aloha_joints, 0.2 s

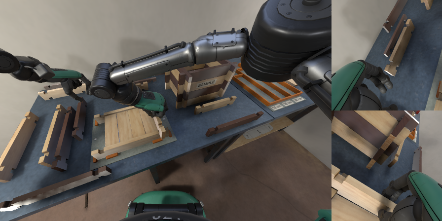R joints 114 -3 -107 91 92 -108 161, 420 42 79, 4 -2 -100, 33 -94 3, 8, tips 15 36 124, 24 59 126, 6 60 125, -10 40 61, -21 38 55. L joints 93 87 -82 115 85 -56 11, 490 334 112, -1 0 -100, -94 33 1, 28, tips 14 -26 124, 23 -68 125, 6 -68 125, -10 -40 66, -21 -39 60. Torso joints 226. Base. Head 0 41. Camera 146 0 422, 65 0 -76, 0 -100 0
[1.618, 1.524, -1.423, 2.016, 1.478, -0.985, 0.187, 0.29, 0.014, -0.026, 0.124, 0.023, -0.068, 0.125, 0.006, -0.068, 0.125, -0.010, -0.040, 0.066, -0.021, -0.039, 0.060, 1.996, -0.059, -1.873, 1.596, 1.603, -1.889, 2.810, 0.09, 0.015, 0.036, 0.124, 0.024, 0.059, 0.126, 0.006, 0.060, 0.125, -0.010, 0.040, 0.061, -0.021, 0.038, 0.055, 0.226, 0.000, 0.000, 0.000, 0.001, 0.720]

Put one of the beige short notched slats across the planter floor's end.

[1.619, 1.524, -1.421, 2.016, 1.479, -0.987, 0.187, 0.28, 0.015, -0.026, 0.124, 0.023, -0.068, 0.125, 0.006, -0.068, 0.125, -0.010, -0.040, 0.065, -0.021, -0.039, 0.060, 1.976, -0.078, -1.862, 1.581, 1.575, -1.934, 2.817, 0.00, 0.017, 0.056, 0.116, 0.022, 0.047, 0.121, 0.005, 0.050, 0.120, -0.010, 0.040, 0.061, -0.020, 0.038, 0.054, 0.225, 0.000, 0.000, 0.000, 0.000, 0.718]
